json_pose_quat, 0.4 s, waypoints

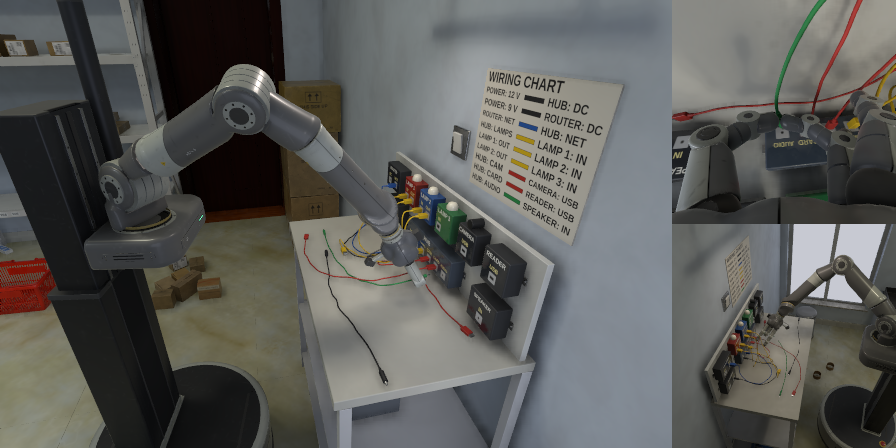R 775 13 58, 48 18 -86, -14 98 13, 1, tips 0 -19 160, 30 94 176, 0 6 161, -30 95 176. Camera 507 -860 671, 4 89 -45, 100 -4 -1
{"arm": {"position": [0.775, 0.013, 0.058], "rotation": [0.255, -0.052, 0.962, 0.081], "gripper": 0.001, "thumb": [0.000, -0.019, 0.160], "index": [0.030, 0.094, 0.176], "middle": [0.000, 0.006, 0.161], "ring": [-0.030, 0.095, 0.176]}}

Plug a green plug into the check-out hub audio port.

{"arm": {"position": [0.795, 0.018, 0.049], "rotation": [0.257, -0.053, 0.961, 0.086], "thumb": [0.000, -0.004, 0.151], "index": [0.030, 0.092, 0.177], "middle": [0.000, -0.014, 0.149], "ring": [-0.030, 0.093, 0.177]}}
